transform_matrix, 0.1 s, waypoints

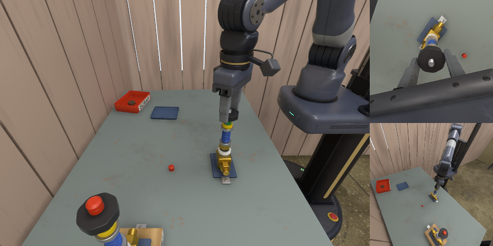R 469 302 196, -1 0 -100, 58 81 0, 49. Base. Camera 567 712 444, 4 -83 -56, -100 -2 -3
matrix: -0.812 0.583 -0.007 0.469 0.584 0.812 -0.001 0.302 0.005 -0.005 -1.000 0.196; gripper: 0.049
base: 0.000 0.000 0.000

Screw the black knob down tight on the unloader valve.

matrix: -0.735 0.678 -0.008 0.469 0.678 0.735 -0.001 0.302 0.005 -0.006 -1.000 0.197; gripper: 0.039
